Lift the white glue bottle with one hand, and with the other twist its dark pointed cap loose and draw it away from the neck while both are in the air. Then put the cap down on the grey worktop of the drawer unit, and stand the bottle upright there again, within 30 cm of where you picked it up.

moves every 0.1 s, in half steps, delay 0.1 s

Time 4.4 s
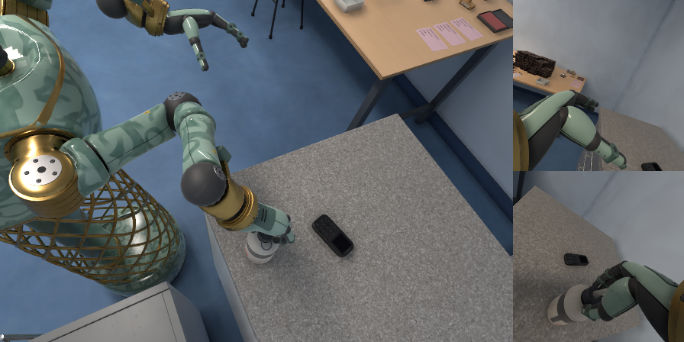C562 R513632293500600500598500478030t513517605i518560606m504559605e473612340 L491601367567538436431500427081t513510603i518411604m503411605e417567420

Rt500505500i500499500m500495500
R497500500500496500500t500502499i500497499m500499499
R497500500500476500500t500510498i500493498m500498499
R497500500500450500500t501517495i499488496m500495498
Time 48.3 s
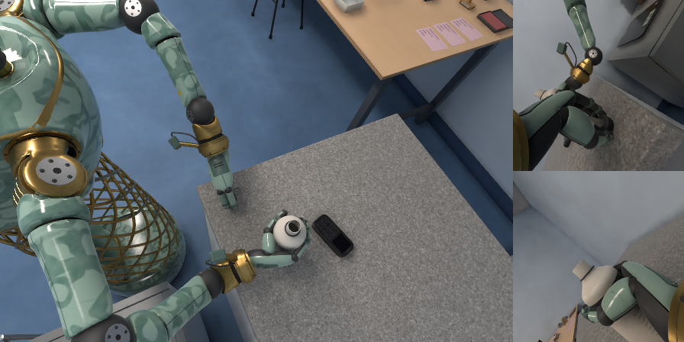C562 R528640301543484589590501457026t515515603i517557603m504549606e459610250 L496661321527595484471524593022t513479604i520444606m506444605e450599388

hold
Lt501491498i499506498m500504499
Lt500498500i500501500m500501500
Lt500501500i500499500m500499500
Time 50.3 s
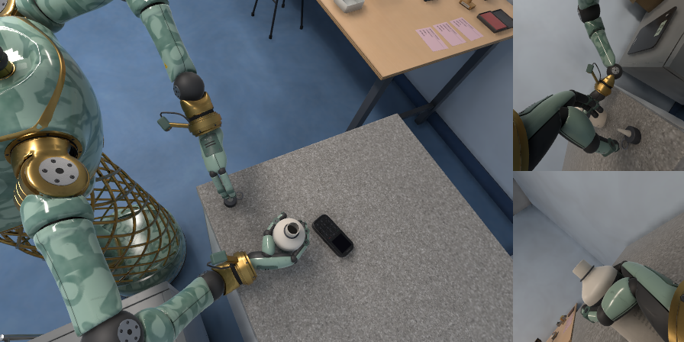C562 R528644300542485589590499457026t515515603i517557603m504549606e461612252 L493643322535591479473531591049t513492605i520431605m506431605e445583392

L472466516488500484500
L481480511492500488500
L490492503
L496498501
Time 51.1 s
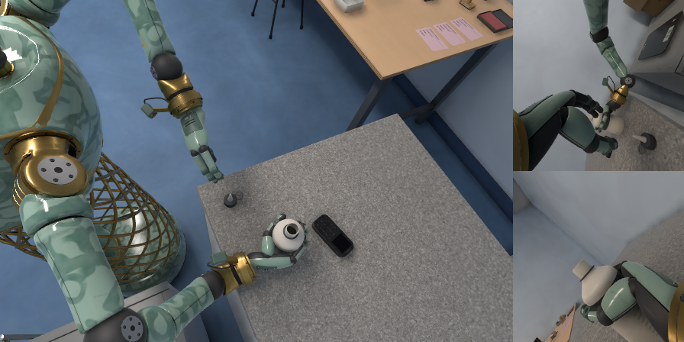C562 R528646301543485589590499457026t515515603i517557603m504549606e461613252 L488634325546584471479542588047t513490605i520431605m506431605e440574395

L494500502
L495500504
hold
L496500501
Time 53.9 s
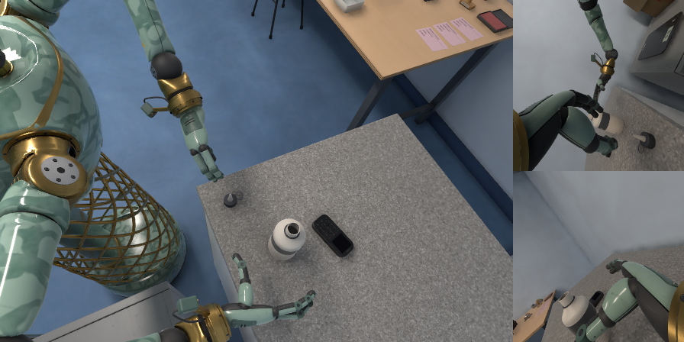C562 R517637277543515589590500457081t512469589i517610590m504611591e440593245 L488634326546584471479542588047t513490605i520431605m506431605e440574396

hold
hold
hold
hold
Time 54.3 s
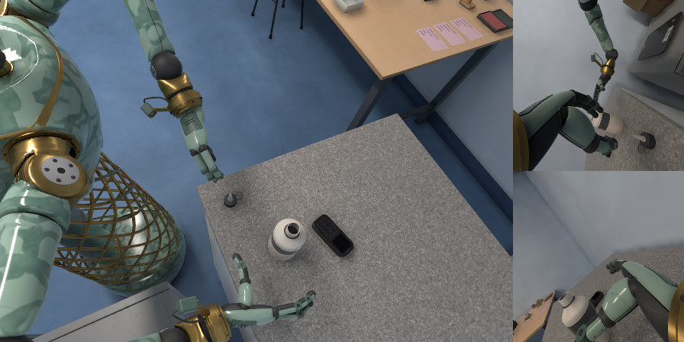C562 R517637277543514589590500457081t512469589i517610590m504611591e440593245 L488634326546584471479542588047t513490605i520431605m506431605e440574396

hold
hold
hold
hold
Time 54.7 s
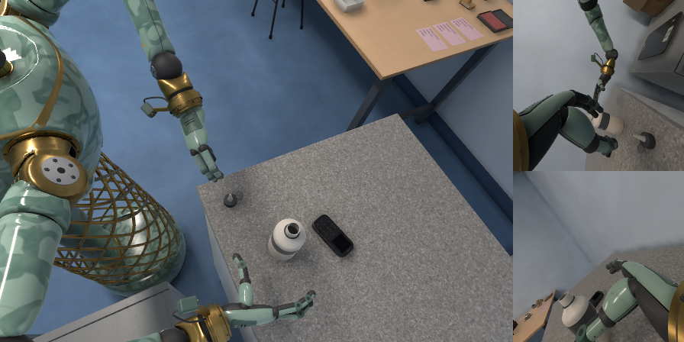C562 R517637277543514589590500457081t512469589i517610590m504611591e440593245 L488634326546584471479542588047t513490605i520431605m506431605e440574396

hold
hold
hold
hold
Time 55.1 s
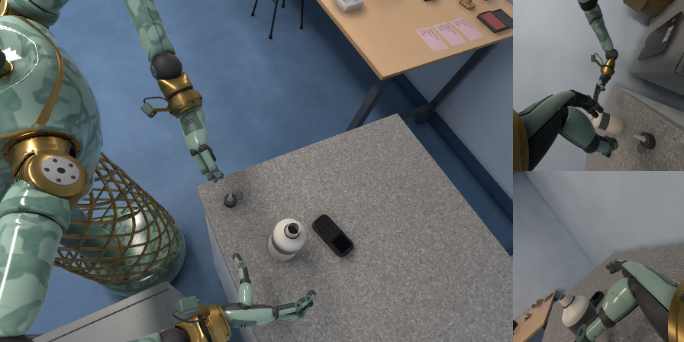C562 R517637277543514589590500457081t512469589i517610590m504611591e440593245 L488634326546584471479542588047t513490605i520431605m506431605e440574396

done
